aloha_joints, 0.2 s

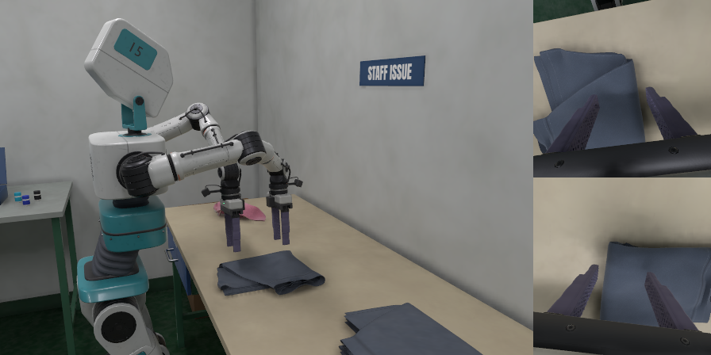R joints 103 6 -124 67 112 -72 -124, 542 -78 888, 0 -11 -99, -5 -99 11, 73. L joints 115 -3 -124 100 115 -47 83, 363 -67 888, -1 -11 -99, 6 99 -11, 73. Torso joints 374. Base. Camera -99 -1439 1441, 39 90 -21, 92 -40 -2
[2.004, -0.057, -2.171, 1.739, 2.005, -0.821, 1.450, 0.57, 1.793, 0.105, -2.160, 1.170, 1.959, -1.251, -2.161, 0.57, 0.374, 0.000, 0.000, 0.000]

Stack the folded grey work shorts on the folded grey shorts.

[1.996, -0.078, -2.200, 1.728, 2.010, -0.790, 1.445, 0.57, 1.775, 0.104, -2.166, 1.170, 1.947, -1.236, -2.154, 0.57, 0.373, 0.000, 0.000, 0.000]
